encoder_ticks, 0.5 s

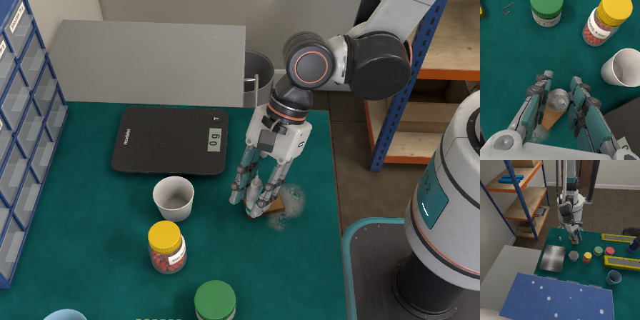R joints -3 25 160 24 72 125, 512 126 70, 29 40 -87, 81 -59 0, 31. Torso joints 17. Camera 526 600 784, 1 -61 -79, -100 -4 1
2008,2333,3868,2318,2864,3475,31,17

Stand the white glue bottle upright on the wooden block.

2031,2313,3873,2324,2874,3453,27,17
